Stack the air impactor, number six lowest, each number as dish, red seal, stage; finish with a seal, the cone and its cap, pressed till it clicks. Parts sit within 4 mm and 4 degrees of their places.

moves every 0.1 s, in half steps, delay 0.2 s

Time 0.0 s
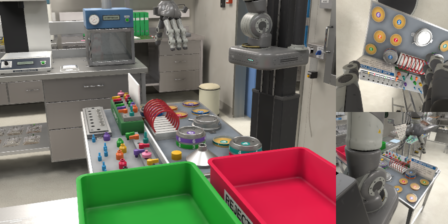C517 R498551662500600500550500414152t500408676i530590678m500590678r470590678e580443702

hold
B500500498
B500500492
B500500484
B500500476
R499500502 B500500469
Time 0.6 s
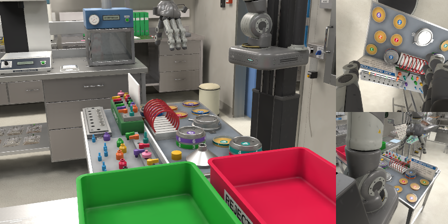C517 R498551664500600500549500413152t500408676i530590678m500590678r470590678e580443702

B500500462
R500500503 B500500455
B500500448
B500500442
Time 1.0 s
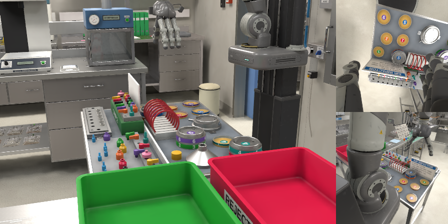C517 R493551677500600500540500408152t500408676i530590678m500590678r470590678e579443706

R499500502 B500500437
B500500433
B500500429
B500500425
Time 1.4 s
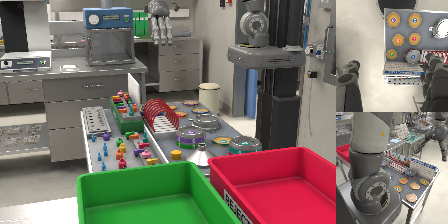C517 R487551700500600500522500403152t500408676i530590678m500590678r470590678e577443712

B500500422
B500500420
B500500418
B500500417
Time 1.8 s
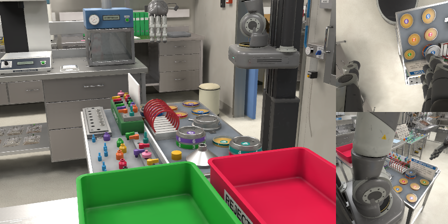C517 R487551731500600500499500400152t500408676i530590678m500590678r470590678e577443721

B500500417
B500500419
B500500420
B500500422
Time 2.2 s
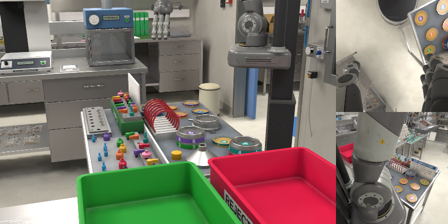C517 R494551763500600500474500403152t500408676i530590678m500590678r470590678e579443731

B500500425
B500500430
B500500434
B500500438
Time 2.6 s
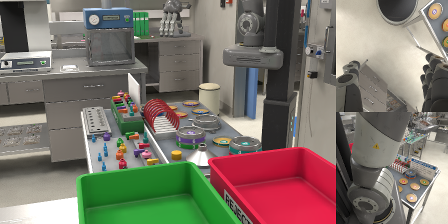C517 R508551790500600500452500412152t500408676i530590678m500590678r470590678e584443740

B500500444
B500500450
B500500457
B500500464
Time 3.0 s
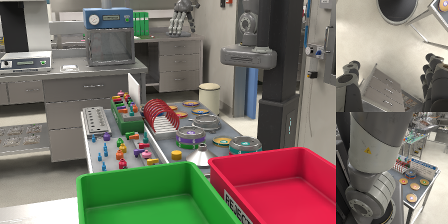C517 R523551809500600500437500422152t500408676i530590678m500590678r470590678e589443745

R498500499 B500500471
B500500478
B500500486
R498500499 B500500494
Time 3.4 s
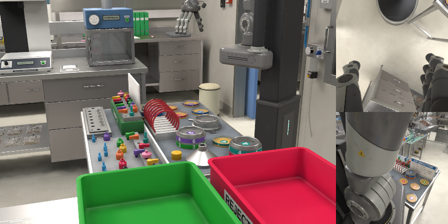C517 R533552818500600500429500429152t500408676i530590678m500590678r470590678e592443748

B495500499
B486500500
B474500500
B463500501
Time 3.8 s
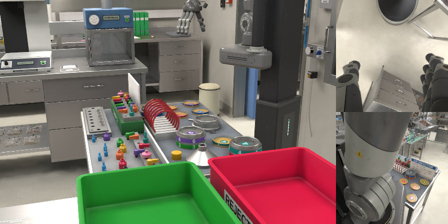C517 R535552818500600500428500431152t500408676i530590678m500590678r470590678e593443749

B453500501
R502498497 B445500500
B440500500
B437500500
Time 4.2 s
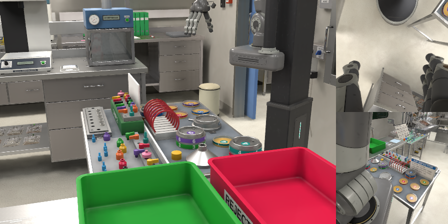C517 R548552806500600500428500430152t500408676i530590678m500590678r470590678e604444738

B435500501
B436500501
B440500500
R499500502 B445500500
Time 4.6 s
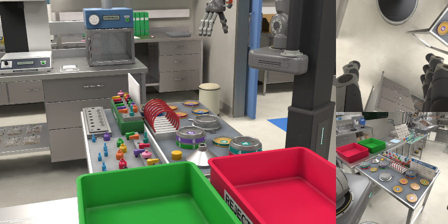C517 R567551785500600500428500430152t500408676i530590678m500590678r470590678e623443718

B453500500
B462500500
B473500500
B484500500
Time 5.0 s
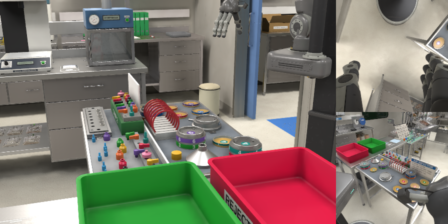C517 R583551768500600500428500430152t500408676i530590678m500590678r470590678e640443700

B495500502
B500500507
B501500516
B500500527
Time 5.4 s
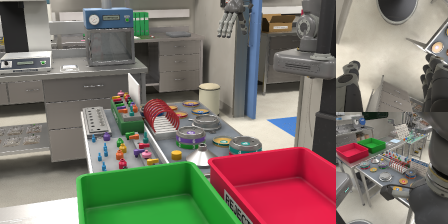C517 R587551764500600500429500430152t500408676i530590678m500590678r470590678e645443694

R501498496 B500500537
B500500545
B500500552
R498500499 B500500559
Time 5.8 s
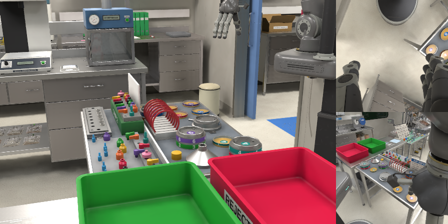C517 R578551756500600500435500424152t500408676i530590678m500590678r470590678e643443693

B500500566
B500500571
B500500575
R500500500 B500500577
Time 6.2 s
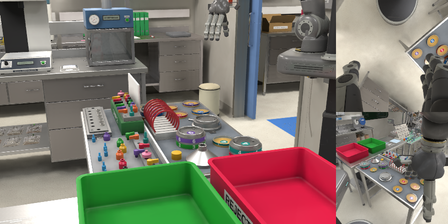C517 R562551737500600500450500413152t500408676i530590678m500590678r470590678e638443688

B500500579
B500500580
B500500579
B500500577
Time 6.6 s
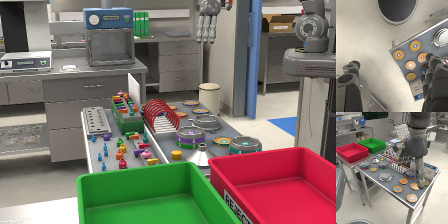C517 R547551710500600500472500404152t500408676i530590678m500590678r470590678e633443680

B500500573
B500500569
B500500564
B500500557
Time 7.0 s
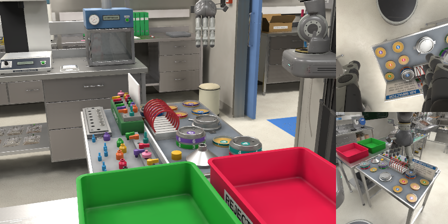C517 R540551681500600500495500400152t500408676i530590678m500590678r470590678e630443671

B500500550
B500500541
R500500503 B500500533
B500500523
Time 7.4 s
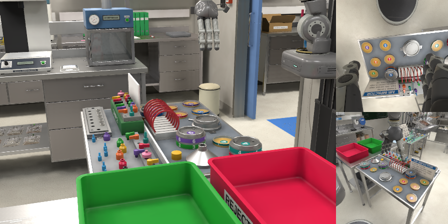C517 R539551659500600500512500401152t500408676i530590678m500590678r470590678e629443664

B500500514
R500500503
hold
hold
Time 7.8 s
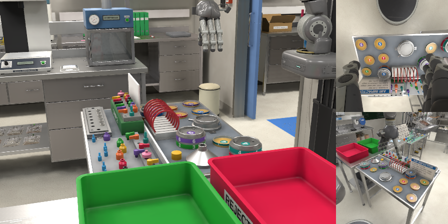C517 R539551651500600500518500402152t500408676i530590678m500590678r470590678e630443661

hold
hold
R499506507
R496516518t500504500i500496500m500496500r500496500
R492532532500504500500t500512500i500488500m500488500r500488500
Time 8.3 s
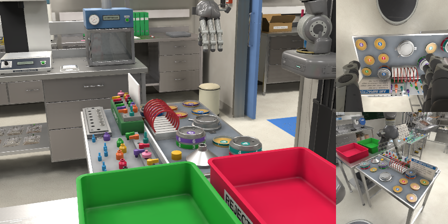C517 R539551651500600500518500402152t500408676i530590678m500590678r470590678e630443661

R490546545500508500500
R487562556500518500500t500510499i500490499m500490499r500490499
R485574564499528502500t500508499i500490499m500490499r500490499
R485580567499534502500t500507500i500489500m500489500r500489500
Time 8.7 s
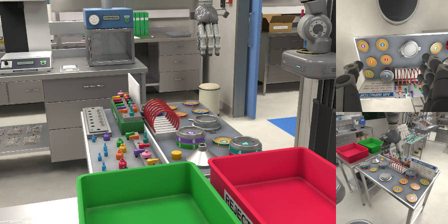C517 R538558658500600500515500401139t500418677i530579679m500579679r470579679e626445662

R487580569499536502500t500506500i500488500m500488500r500488500
R486580566499536502500t500507500i500488500m500488500r500488500
R486580566502536501500t500507499i500495500m500495500r500495500
R485580567502536501500t500508499i500496500m500496500r500496500
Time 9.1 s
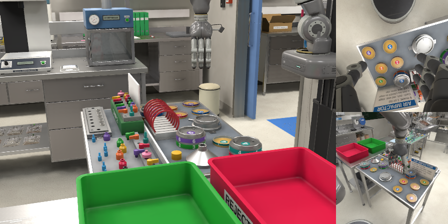C517 R534575672500600499491499400118t500426676i530567678m500567678r470567678e615449667

R485580567499536502500t500509499
R485580567499536502500t500500501i500497500m500497500r500497500
R484580566500536503500t500508501i500493500m500493500r500493500
R486580563500536503500t500502500i500499500m500499500r500499500
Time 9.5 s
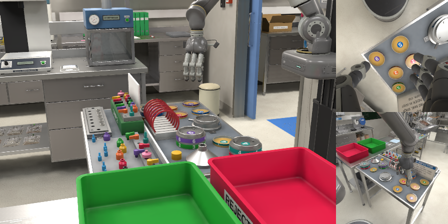C517 R531593686500600499464499407102t500435676i530560678m500560678r470560678e602457672

R487580561500534503500t500510500i500497500m500497500r500497500
R488572551500524503500t500501499i500503500m500503500r500503500
R491562541502514501500
R494544523
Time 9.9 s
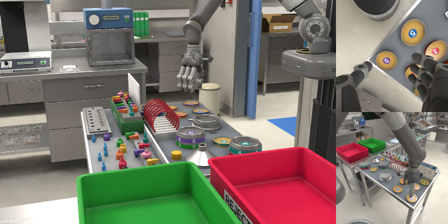C517 R528611700499600498440498420093t500439676i530556678m500556678r470556678e590467680

R498528509t500499500i500501500m500501500r500501500
hold
R500502500
hold
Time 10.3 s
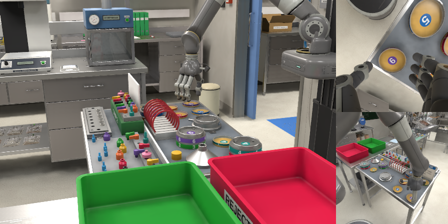C517 R526621707499600499435498424095t500440676i530558678m500558678r470558678e584475684

hold
R500512497
R498524496
R498530496
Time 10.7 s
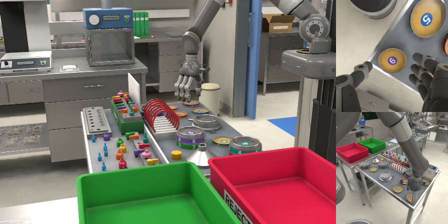C517 R526622707499600499436498424096t500439676i530558678m500558678r470558678e584475684

R498526499t500505500i500496500m500496500r500496500
R503518500t500513500i500488500m500488500r500488500
R502510501499500502500t500512500i500488500m500488500r500488500
Rt500509500i500489500m500489500r500489500
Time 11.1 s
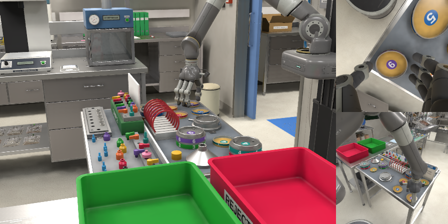C517 R526628706499600499436498424092t500441676i530556678m500556678r470556678e581478685

R500502500t500498500i500495500m500501500r500495500
Rt500501500i500501500m500499500r500501500
Rt500506500i500500499m500496500r500500499
Rt500511500i500498500m500494500r500498500
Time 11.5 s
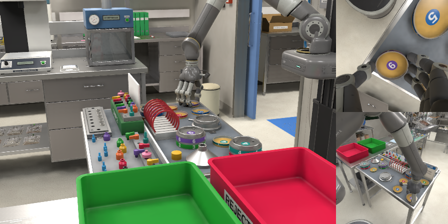C517 R526629706498600498436498424082t500447676i530544678m500551678r470544678e581479686

Rt500511499i500497500r500497500
R500500500t500510499i500496500m500491500r500496500
R501492498t500510499i500496500m500488499r500496500
R502482494r500495500
R503470477500504500500
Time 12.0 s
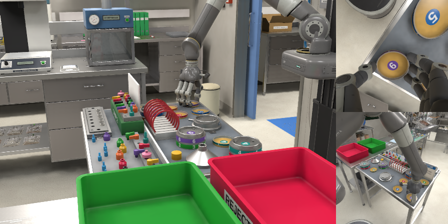C517 R526628706498600498436497424079t500450676i530543678m500553678r470543678e581479686

R503466457500510500500
R508468432500520500500
R511472412501528498500
R512474400501534498500
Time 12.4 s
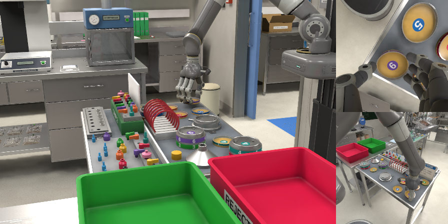C517 R527622699498600498431497427079t500450676i530542678m500552678r470543678e583475682

R515478397500536500500
R515482397498536499500e515478423
R514484399498534499500e516484421
R512486397500534500500
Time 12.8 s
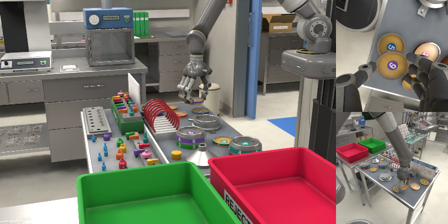C517 R530617678497600499415497448079t500450676i530542678m500552678r470542678e587468666

R513488396500536500500
R515488397498536499500
R514490399498534499500
R512494397500534500500
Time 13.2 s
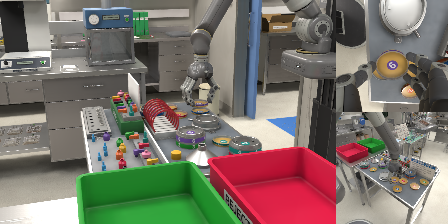C517 R534614655497600499404497473079t500450676i530542678m500552678r470542678e591465649

R514498399500532500500
R512504410500522500500
R510508429500510500500
R506512457
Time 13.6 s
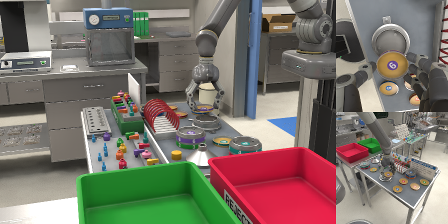C517 R537613633497600500400497497079t500450676i530542678m500552678r470542678e596464634

R502514478
R501510493497500500500
hold
hold
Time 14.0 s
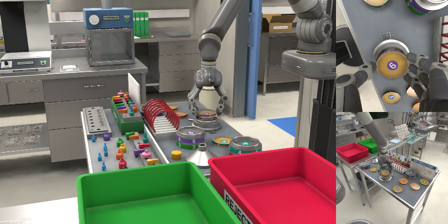C517 R538616624497600500400497500079t500450676i530542678m500552678r470542678e597466627

R500498500500500500500
R500500500
hold
R502506501
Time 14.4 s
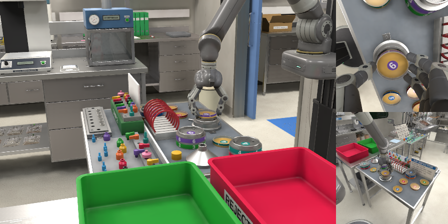C517 R538616624497600499400497500079t500450676i530542678m500552678r470542678e597466628

R504512501
R503516500
R500514500t500508499m500491499r500497499
R500510500t500503500i500499500m500497500r500499500
